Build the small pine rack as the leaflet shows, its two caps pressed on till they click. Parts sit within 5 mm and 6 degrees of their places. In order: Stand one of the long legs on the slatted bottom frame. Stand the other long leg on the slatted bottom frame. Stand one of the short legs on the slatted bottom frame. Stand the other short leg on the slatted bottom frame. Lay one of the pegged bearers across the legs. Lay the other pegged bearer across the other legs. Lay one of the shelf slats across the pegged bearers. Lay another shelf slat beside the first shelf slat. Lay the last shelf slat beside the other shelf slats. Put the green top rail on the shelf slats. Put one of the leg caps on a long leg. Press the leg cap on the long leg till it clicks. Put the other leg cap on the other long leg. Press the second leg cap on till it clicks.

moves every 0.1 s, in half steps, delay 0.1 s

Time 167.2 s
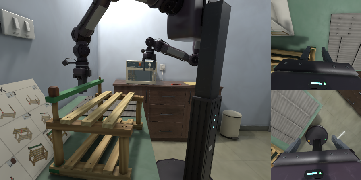C512 R527523561500600500573500568110e611499544 L430547451501600500508500600041e476429418

L492552599501472501500
L493544589500474500500e475550571
L496534572499478501500e480538565
L496522555500482503500
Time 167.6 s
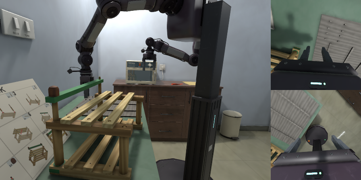C512 R527523561500600500573500568110e611499544 L427560475501600500485500599041e469441433

L500510528
hold
L503498497500500500500
hold
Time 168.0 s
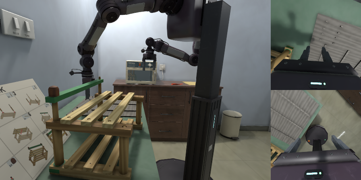C512 R527523561500600500573500568110e611499544 L426562480500600500479500598041e467445439

hold
L503496503 B501500499
B506496492
B515490479
